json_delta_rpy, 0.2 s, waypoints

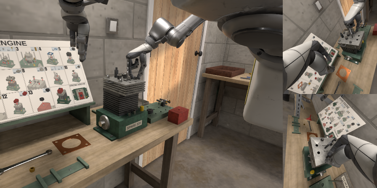R 609 -69 256, -1 0 -100, 68 73 -1, 3, tips 16 37 135, 17 64 136, 7 49 68, -11 46 60. L 595 194 351, 0 0 -100, -82 58 0, 11, tips 15 -31 134, 17 -70 136, 6 -47 80, -11 -43 71. Base. Camera 42 512 422, 64 -71 -29, -73 -68 6

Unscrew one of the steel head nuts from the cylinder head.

{"right": {"position": {"x": 0.9, "y": -0.9, "z": -0.7}, "rotation": {"roll": 0.0, "pitch": -0.3, "yaw": -25.9}, "grip": 0.04, "thumb": {"thumb_x": 0.0, "thumb_y": -0.9, "thumb_z": -0.6}, "index": {"index_x": 0.0, "index_y": 1.6, "index_z": 0.0}, "middle": {"middle_x": -0.1, "middle_y": -0.5, "middle_z": 0.4}, "ring": {"ring_x": 0.0, "ring_y": 0.5, "ring_z": 0.1}}, "left": {"position": {"x": 0.1, "y": -1.0, "z": 0.0}, "thumb": {"thumb_x": 0.2, "thumb_y": 0.1, "thumb_z": 0.6}, "index": {"index_x": -0.1, "index_y": 0.3, "index_z": -0.1}, "middle": {"middle_x": -0.1, "middle_y": 0.0, "middle_z": 0.1}, "ring": {"ring_x": 0.0, "ring_y": -0.1, "ring_z": -0.2}}, "base": {"forward": 0.0, "left": -0.1, "turn_left": 0.0}}
